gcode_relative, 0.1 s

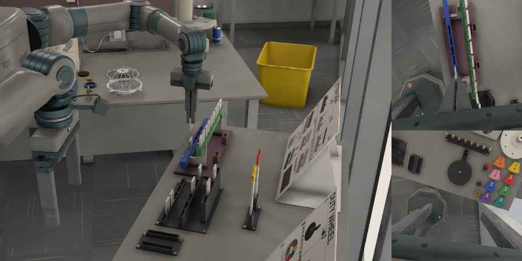R 362 -381 333, 0 0 -100, 0 -100 0, 128. L 542 333 165, 0 0 -100, 99 -17 0, 4. Base. Camera 682 -1197 921, -7 88 -46, 100 9 2

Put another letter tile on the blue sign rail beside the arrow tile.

T1 G91 G1 X-0.1 Y0.4 Z0.2
T2 G91 G1 X0.2 Y4.3 Z-16.9 A0.0 B0.0 C0.0 S0.0
